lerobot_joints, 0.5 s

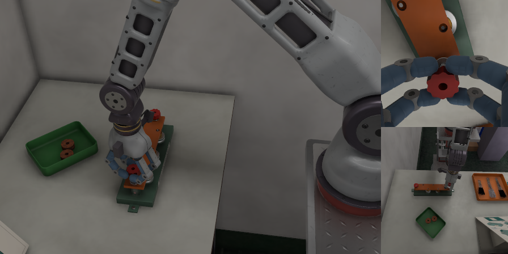R joints 7 42 116 0 22 -167, 713 -55 85, -1 0 -100, -94 33 1, 6, tips 18 -13 129, 18 9 129, -18 9 129, -18 -12 129. Torso joints 506. Base. Camera 441 735 972, 13 -73 -67, -99 -16 -2
{"j1.pos": 6.5, "j2.pos": 42.4, "j3.pos": 116.3, "j4.pos": 0.3, "j5.pos": 21.6, "j6.pos": -167.4, "grip.pos": 5, "thumb_x.pos": 18.0, "thumb_y.pos": -13.1, "thumb_z.pos": 129.0, "index_x.pos": 18.4, "index_y.pos": 9.2, "index_z.pos": 129.1, "middle_x.pos": -18.4, "middle_y.pos": 9.0, "middle_z.pos": 129.1, "ring_x.pos": -18.4, "ring_y.pos": -11.7, "ring_z.pos": 129.0, "t1.pos": 506.0, "forward.pos": 0.0, "left.pos": 0.0, "turn_left.pos": 0.0}

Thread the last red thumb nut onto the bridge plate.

{"j1.pos": 6.5, "j2.pos": 43.8, "j3.pos": 116.1, "j4.pos": 0.3, "j5.pos": 20.4, "j6.pos": -167.9, "grip.pos": 0, "thumb_x.pos": 18.0, "thumb_y.pos": -9.1, "thumb_z.pos": 128.0, "index_x.pos": 18.4, "index_y.pos": 2.3, "index_z.pos": 125.8, "middle_x.pos": -18.4, "middle_y.pos": 2.1, "middle_z.pos": 125.7, "ring_x.pos": -18.4, "ring_y.pos": -3.7, "ring_z.pos": 125.0, "t1.pos": 506.0, "forward.pos": 0.1, "left.pos": 0.0, "turn_left.pos": 0.0}
